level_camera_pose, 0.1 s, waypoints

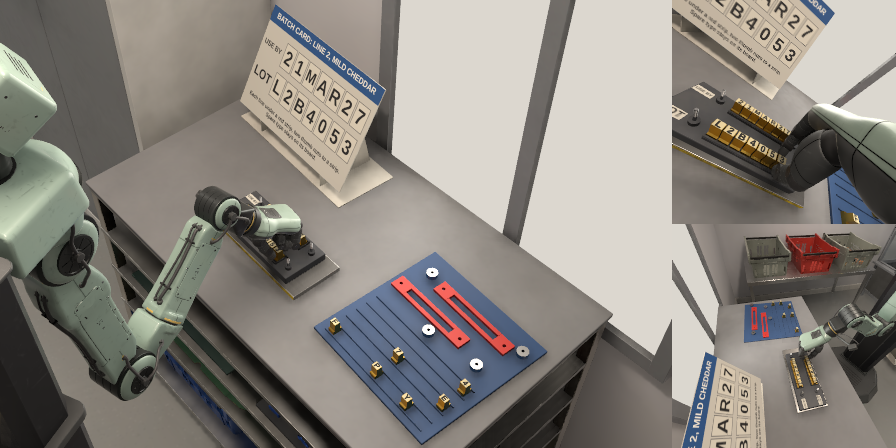R -128 1403 1228, 4 100 3, 82 -5 57, 6, tips 20 39 149, 22 73 150, 8 54 77, -13 51 68. Camera 2249, 0 73 68, 100 0 0
R468851557504600503582495557006t500500500i500500500m500500500r500500500

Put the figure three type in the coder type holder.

R468851557504600503582495557010t500497500i500503500m500500502r500499503
